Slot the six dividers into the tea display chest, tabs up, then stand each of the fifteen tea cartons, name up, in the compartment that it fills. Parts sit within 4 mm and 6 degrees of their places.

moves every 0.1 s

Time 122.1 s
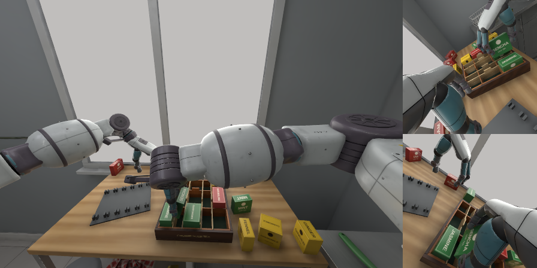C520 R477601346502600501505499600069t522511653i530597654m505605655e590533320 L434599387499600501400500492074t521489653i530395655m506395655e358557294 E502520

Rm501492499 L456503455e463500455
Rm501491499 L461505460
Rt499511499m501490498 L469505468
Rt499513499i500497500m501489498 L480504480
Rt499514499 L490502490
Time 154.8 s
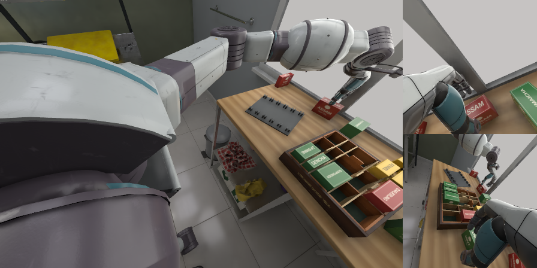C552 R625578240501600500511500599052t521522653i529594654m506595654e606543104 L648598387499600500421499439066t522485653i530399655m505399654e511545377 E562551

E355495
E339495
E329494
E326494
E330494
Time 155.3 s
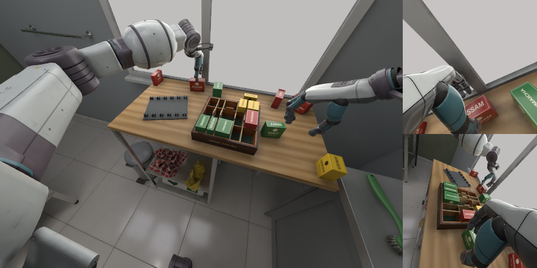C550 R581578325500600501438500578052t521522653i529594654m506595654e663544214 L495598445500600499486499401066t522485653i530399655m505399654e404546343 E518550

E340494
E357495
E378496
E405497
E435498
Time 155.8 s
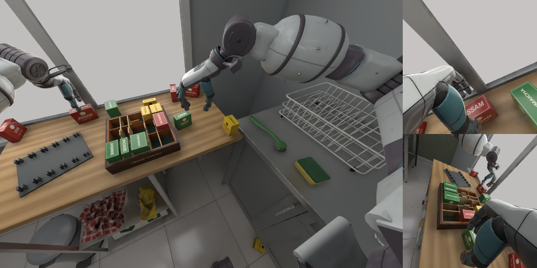C548 R489579354500600501401500511052t521522653i529594654m506595654e626544334 L343599378500600499560499420066t522485653i530399655m505399654e351547242 E473548

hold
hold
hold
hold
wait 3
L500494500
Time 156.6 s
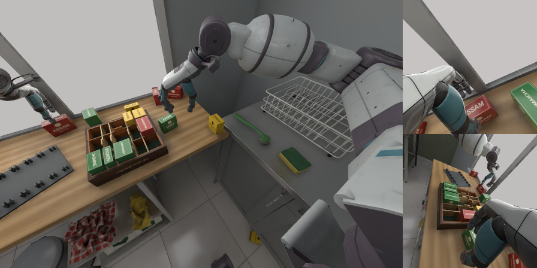C548 R479579353500600501400500503052t521522653i529594654m506595654e616544345 L331599365500600499567499425066t522485653i530399655m505399654e351547229 E468548

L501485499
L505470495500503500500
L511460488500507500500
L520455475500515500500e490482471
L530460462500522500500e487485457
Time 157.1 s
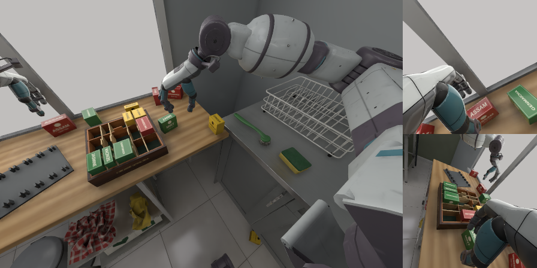C548 R479579353500600501400500503052t521522653i529594654m506595654e616544344 L336583359500600500558500418066t522485653i530399655m505399654e348541223 E468548

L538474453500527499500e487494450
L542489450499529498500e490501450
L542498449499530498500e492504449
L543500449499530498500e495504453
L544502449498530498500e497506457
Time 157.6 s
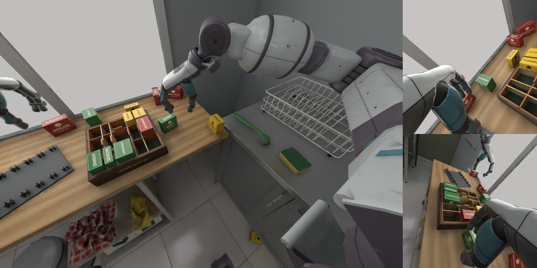C548 R479579353500600500400500503052t521522653i529594654m506595654e616545345 L357576334499600500510500400066t522485653i530399655m505399654e343541196 E468548

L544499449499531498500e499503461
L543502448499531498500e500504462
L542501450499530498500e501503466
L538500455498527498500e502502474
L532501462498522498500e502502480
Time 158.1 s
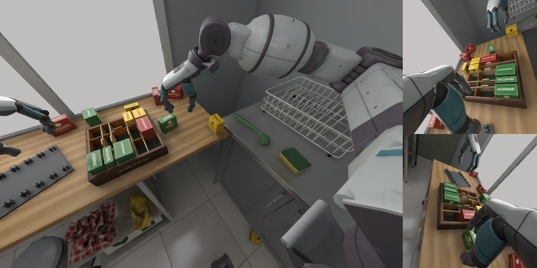C548 R479579353500600501400500503052t521522653i529594654m506595654e616544345 L379576308499600501457500410066t522485653i530399655m505399654e343542177 E468548

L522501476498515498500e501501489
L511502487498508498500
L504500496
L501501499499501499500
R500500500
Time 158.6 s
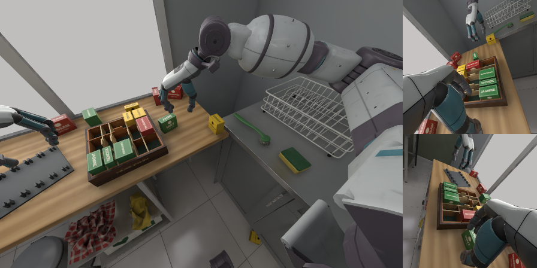C548 R479579353500600501400500503052t521522653i529594654m506595654e616544345 L386576300500600500444500417066t522485653i530399655m505399654e344542173 E468548

hold
hold
B497502497
B493506493
B488510489
B482515484
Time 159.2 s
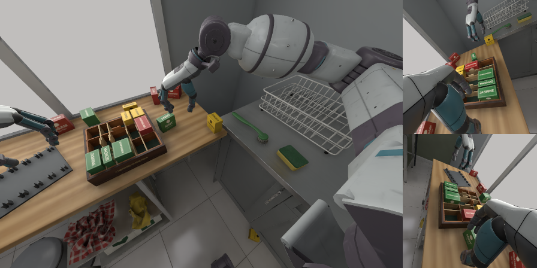C548 R479579353500600500400500503052t521522653i529594654m506595654e616544344 L386576300500600499444499417066t522485653i530399655m505399654e343542173 E468548

B477519480
B473523475
B469527472
B466530468
B463533465
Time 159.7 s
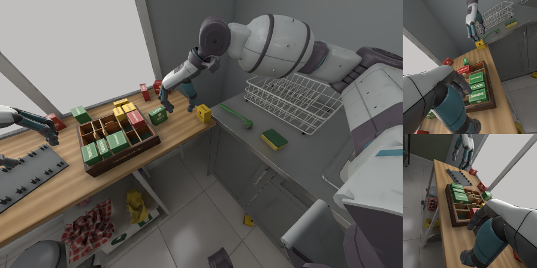C548 R479579353500600501400500503052t521522653i529594654m506595654e616544344 L386576300500600499444499417066t522485653i530399655m505399654e343542173 E468548

B460535462
B457537460
B456539459
B455541458
B454541457
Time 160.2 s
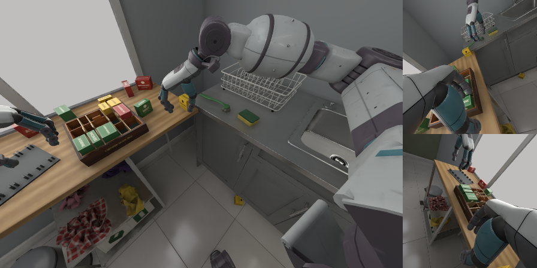C548 R479579353499600501400499503052t521522653i529594654m506595654e616544345 L386576300500600499444499417066t522485653i530399655m505399654e343542173 E468548

B454541457
B455540458
B456539459
B458538460
B460536462
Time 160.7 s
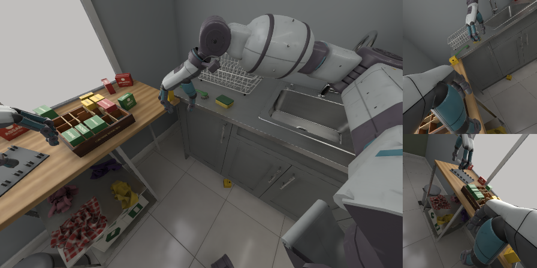C548 R479579353499600501400499503052t521522653i529594654m506595654e616544345 L386576301500600499444500417066t522485653i530399655m505399654e343542174 E468548

B462533464
B465530467
B469527471
B473523475
B477519479
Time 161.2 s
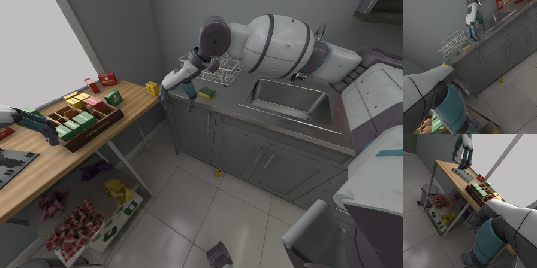C548 R479579353499600501400499503052t521522653i529594654m506595654e616544345 L386576301500600499444500417066t522485653i530399655m505399654e343542174 E468548

B482516483
B487511488
B492507493
hold
hold
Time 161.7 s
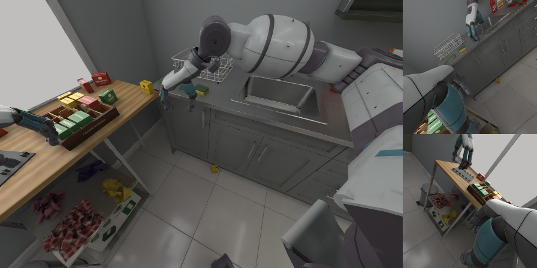C548 R479579353500600501400500503052t521522653i529594654m506595654e616544345 L386576301500600500444500417066t522485653i530399655m505399654e343542174 E468548

hold
R501502501t501496500i500504500m500504500
R502503499501500500500t501492500i500508500m500507500 L500501499500499500500
R505508499503500500500t500490500i500510500m500510500 L500504498500498500500
R509515501504500500500t500489500i500511500m500510500 L501508498500497500500
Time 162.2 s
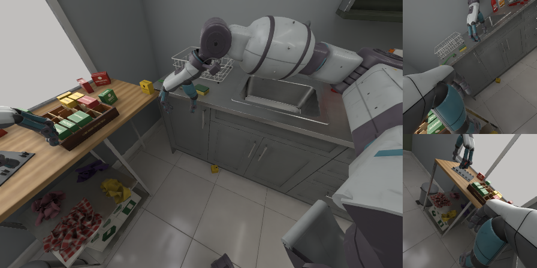C548 R480581353500600503400500503067t521514653i529602654m506602654e617545344 L386577300500600499445500416066t522485653i530399655m505399654e344543173 E468548

R513523503505499500500t500489500i500511500m500511500 L501512497500495500500
R517529503507499500500t500489500i500511500m500511500 L502515497500494500500
R519533503508499501500t500492500 L502518496500493500500
R519535504509499501500 L502520495500493500500
R519537505509499500500 L502521494501493500500
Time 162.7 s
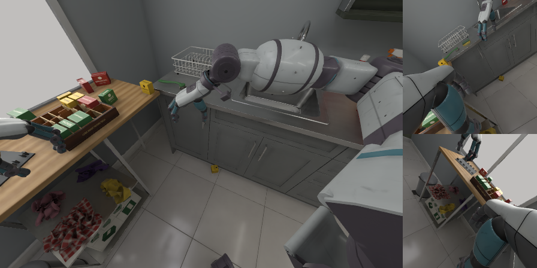C548 R488596356499599515400499502095t521500653i529616654m505616654e627548337 L387585298501600499455499411066t522485653i530399655m505399654e344544169 E468548

R518537505509499500500 L501522494501493501500
R518538506508499500500 L502524494500493500500
R518538506508499500500 L502524494500493500500
R518539506509499501500 L502526493500493500500
R518539507509499501500 L502527492501493500500e503501489
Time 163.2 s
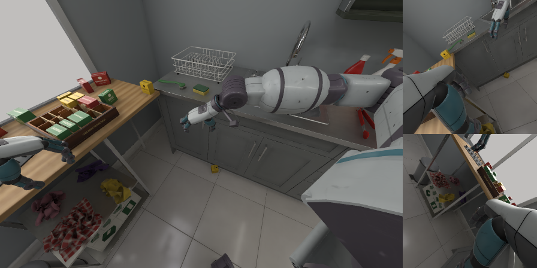C548 R498617359498595531400498500096t521499653i529616654m505616654e636550328 L387598295500600499467499406066t522485653i530399655m505399654e345547163 E468548

R518541507509499500500e509501490 L503529491500493500500
R517541508509499500500 L502528492500493501500
R516541509509499501500 L502530492500493501500
R517543509509499500500 L502532491500493500500
R517543510509499500500 L503533490501493500500
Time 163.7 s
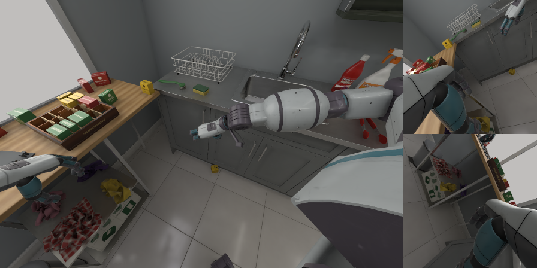C548 R507638365497589545400498498096t521499653i529616654m505616654e640552324 L389614291500600499480499402066t522485653i530399655m505399654e347549158 E468548

R517544510509499500500 L504534490501493500500
R516544510509499501500 L503535490500493500500
R516545511509499501500 L503536490500493500500
R516546511509499500500 L503537489500493501500
R515546512509499500500 L503538488500493501500
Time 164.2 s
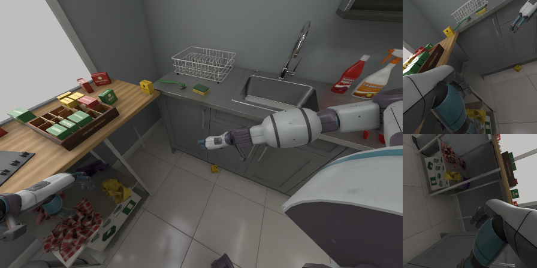C548 R515662371496581559400498495096t521499653i529616654m505616654e640560322 L391632285500600499493499400066t522485653i530399655m505399654e348554154 E468548

R515547513509499500500e495523499 L503539487500493500500
R515548513509499500500 L503541487501493500500
R514548513509499501500 L503542487501493501500e503512499
R514548514509499501500 L504543487500493501500e502512501
R514549515509500500500 L504544487500493500500e503516501
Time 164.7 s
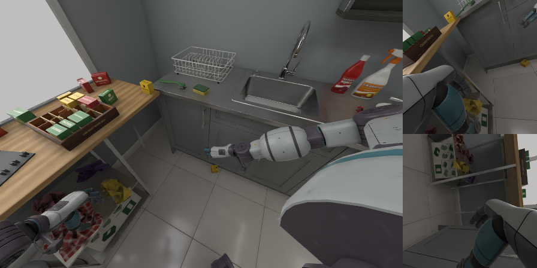C548 R523687379494571570400499493096t521499653i529616654m505616654e638575320 L392654278500600499506499400066t522485653i530399655m505399654e350560153 E468548

R513550515509500500500 L504545486500493500500e503517501
R513549515509499500500 L504545486500493500500
R512545515509499500500 L503542487501494501500
R510538512507500501500e488532490 L503536488500495501500
R507529510505500501500 L503527491500496500500
